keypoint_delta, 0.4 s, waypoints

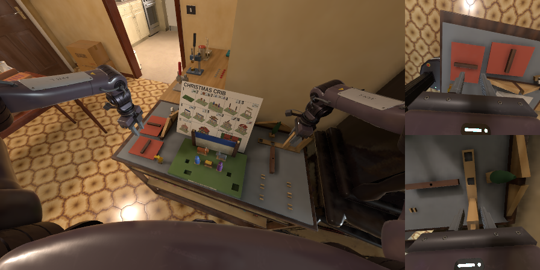R 468 568 417, 0 100 0, 33 0 94, 38. L -323 529 437, 0 100 0, 24 0 97, 36. Base. Head 4 52. Camera 672, 0 79 61, 100 0 0

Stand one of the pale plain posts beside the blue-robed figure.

R500500500512500535488500466 L500500500 B500500500
